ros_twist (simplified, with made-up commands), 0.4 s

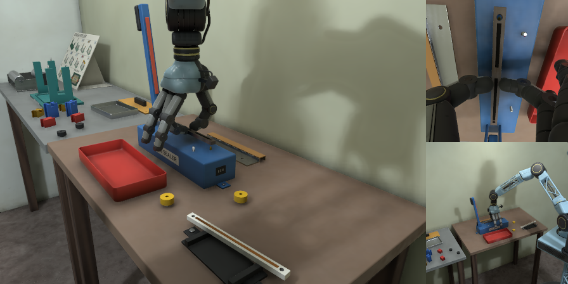R 768 113 82, 0 0 -100, -96 29 0, 7, tips 0 -18 157, 30 101 174, 0 13 159, -30 100 174. Camera 171 -388 355, 76 54 -36, 58 -81 1

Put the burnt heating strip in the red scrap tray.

twist: {linear: {x: -0.135, y: 0.080, z: 0.069}, angular: {x: 0.00, y: -0.01, z: -0.30}}
gripper: {position: 0.000}
thumb: {thumb_x: 0.000, thumb_y: 0.000, thumb_z: 0.000}
index: {index_x: 0.000, index_y: -0.011, index_z: 0.004}
middle: {middle_x: 0.000, middle_y: 0.000, middle_z: 0.000}
ring: {ring_x: 0.000, ring_y: -0.013, ring_z: 0.003}
